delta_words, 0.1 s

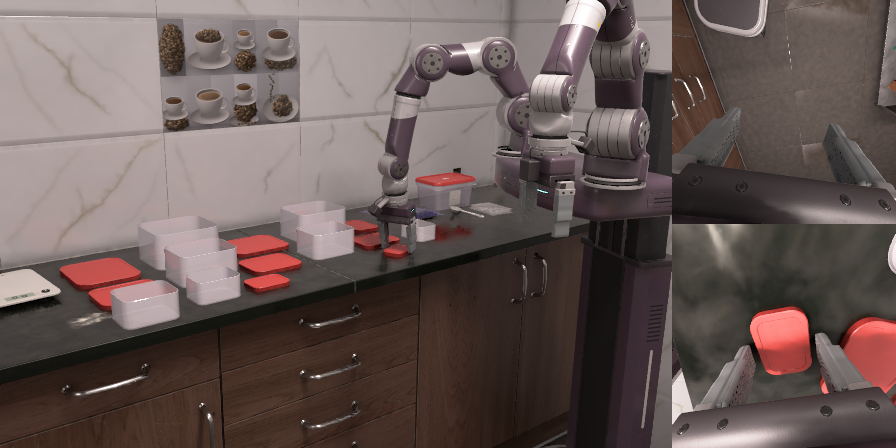R 167 541 1861, 9 99 15, -85 0 52, 69. L 366 317 1231, 0 100 0, 29 0 -96, 94. Base. Camera 1411, 0 25 97, 100 0 0

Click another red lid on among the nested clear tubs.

R down 4 tipaway 0 L right 0 tipaway 0 B500500500
